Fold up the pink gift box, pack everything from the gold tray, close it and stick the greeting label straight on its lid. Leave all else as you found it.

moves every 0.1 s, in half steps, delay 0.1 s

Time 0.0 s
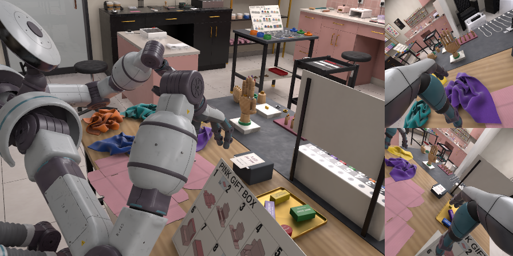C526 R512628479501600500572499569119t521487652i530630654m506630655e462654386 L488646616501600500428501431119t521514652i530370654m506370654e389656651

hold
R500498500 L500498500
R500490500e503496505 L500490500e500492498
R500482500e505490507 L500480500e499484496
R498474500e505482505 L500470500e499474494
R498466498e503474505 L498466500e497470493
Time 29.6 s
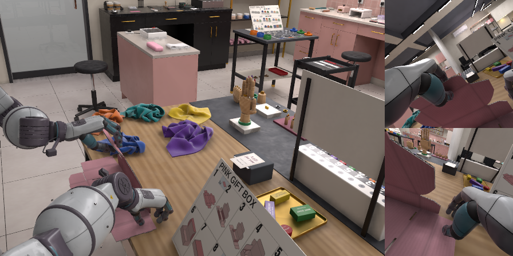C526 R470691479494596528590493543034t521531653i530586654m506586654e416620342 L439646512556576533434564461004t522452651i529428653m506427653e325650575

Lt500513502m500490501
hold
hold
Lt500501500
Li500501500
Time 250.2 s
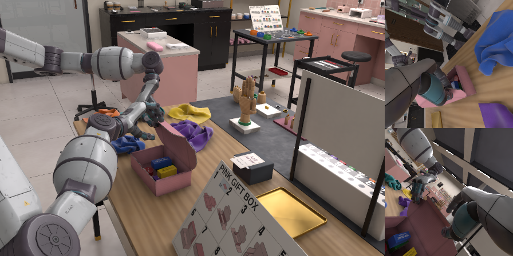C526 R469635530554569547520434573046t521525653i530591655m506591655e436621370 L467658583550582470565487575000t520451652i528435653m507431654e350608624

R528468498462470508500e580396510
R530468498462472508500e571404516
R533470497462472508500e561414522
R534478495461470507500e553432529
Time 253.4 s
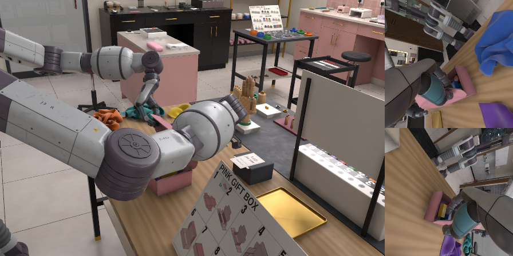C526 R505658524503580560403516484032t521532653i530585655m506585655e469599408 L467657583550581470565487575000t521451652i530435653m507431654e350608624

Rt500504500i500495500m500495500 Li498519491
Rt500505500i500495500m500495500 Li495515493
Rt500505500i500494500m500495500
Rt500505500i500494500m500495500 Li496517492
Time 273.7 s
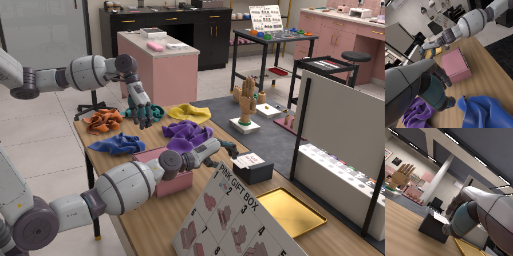C526 R537670540570561536555421528030t521533653i530583654m506584655e397664437 L449663593500600500434500575032t521468653i530416654m506416654e325630614

hold
hold
R501502503
L501502503
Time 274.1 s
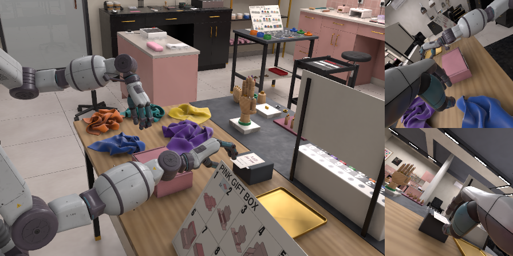C526 R536670540570561536555421528030t521533653i530583654m506584655e397664437 L449663593500600500434500575032t521468653i530416654m506416654e325630614

R502502501
hold
R500500500
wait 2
Re519496476
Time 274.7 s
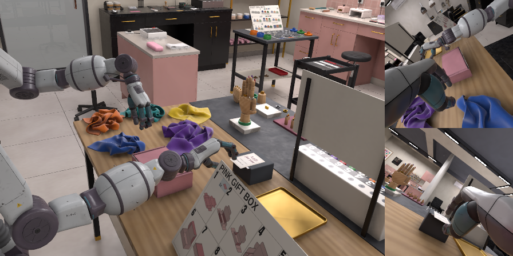C526 R536671540570561536555421528030t521533653i530583654m506584655e397664438 L449663593500600500434500575032t521468653i530416654m506416654e325630614

R500498500e538490457
R503498499e546486449
Re551480449
Re554476447 L500502500
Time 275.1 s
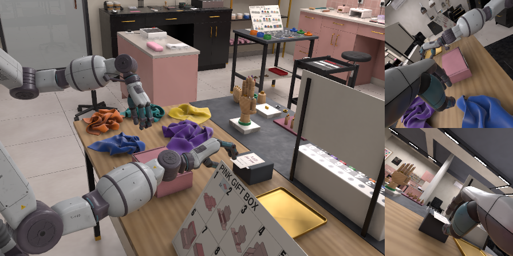C526 R536671540570561536555421528030t522533653i530583654m506584655e403663431 L449663593500600500434500575032t521468653i530416654m506416654e325630614

R502498501e559472447
Re562468449
R502498501e563462451
R502494501e565458457
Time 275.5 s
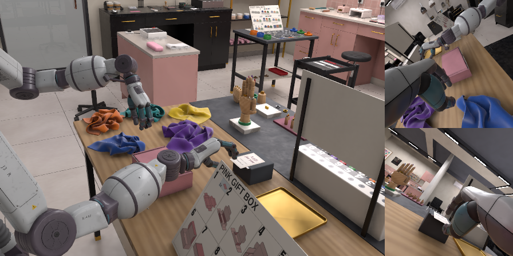C526 R536671541570562536555421528030t521533653i530583654m506584655e415657420 L449664593500600500434500575032t521468653i530416654m506416654e325631614

Re565454461
Re560456466
Re540470480
hold
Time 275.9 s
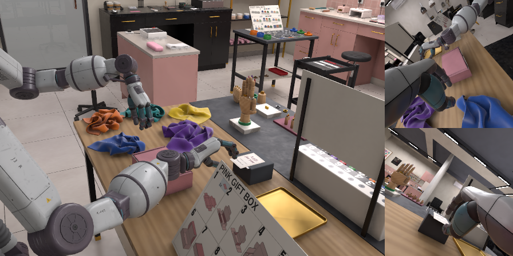C526 R536671540570562536555421528030t521533653i530583654m506584655e428648412 L449664593500600500434500575032t521468653i530416654m506416654e325630614

R500498500500500500500
R500498500
hold
R505502503
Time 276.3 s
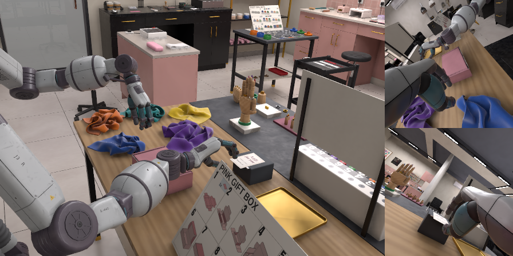C526 R536671540570562536555421528030t521533653i530583654m506584655e430647411 L449664593500600500434500575032t521468653i530416654m506416654e325630614

R528514515
R551524528500498500500e522494549
R553522529e525490549
R541512521
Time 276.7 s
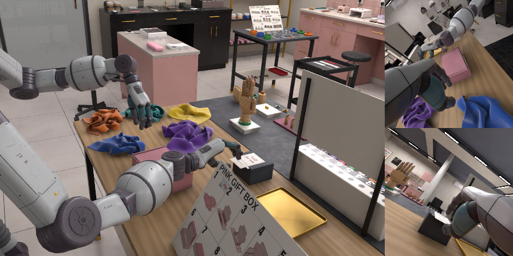C526 R542674543570562536555421528030t521533653i530583654m506584655e432646417 L449663593500600500434500575032t521468653i530416654m506416654e325630614

R520504510
hold
hold
Rt500503500i500499500m500498500
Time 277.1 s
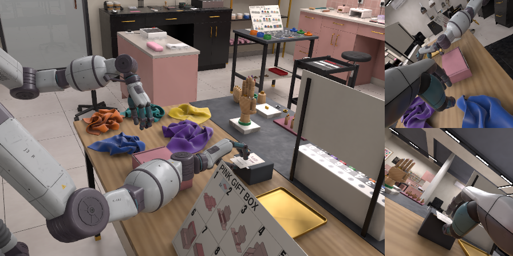C526 R548675546570562536555421528030t521533653i530583654m506584655e434645422 L449664593500600500434500575032t521468653i530416654m506416654e325630614

Rt500507500i500496500m500495500
Rm500495500
Rt500506500i500496500m500495500
Rt500505500i500495500m500494500
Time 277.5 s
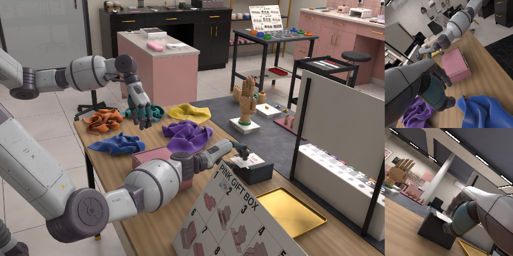C526 R548675546570562536555421528021t522538654i530580654m506580655e434645422 L449664593500600500434500575032t521468653i530416654m506416654e325631614

Rt500505500m500495500
R502500501t500505500i500495500m500494500
Rt500505500i500495500m500494500
Rt500505500i500495500m500494500
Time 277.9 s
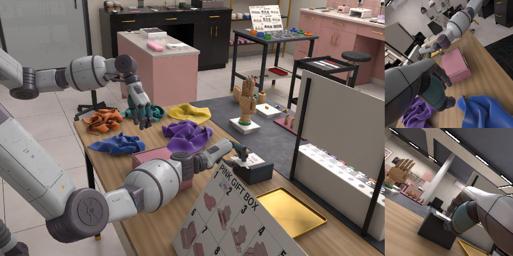C526 R548675546570562536555421528010t522544654i530576655m506573655e434645422 L449664593500600500434500575032t521468653i530416654m506416654e325631614

Rt500505500i500495500m500494500
Rt499505500i500495500m500495500
Rt500501499i500495500m500499499
Ri500495500
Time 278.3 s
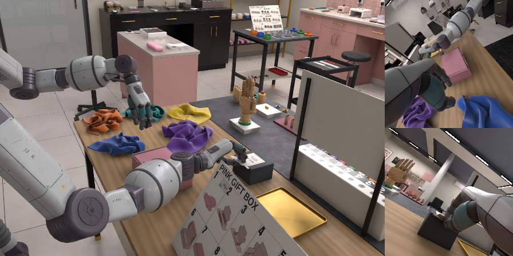C526 R548675546570562536555421528000t522548654i530570655m506568656e434645422 L449664593500600500434500575032t521468653i530416654m506416654e325630614

R500502500t500507498i500498499m500496498
R500498500t501512497i500496498m500494498
R496486498t501516496i500494497m500494498
R495472497m500493497
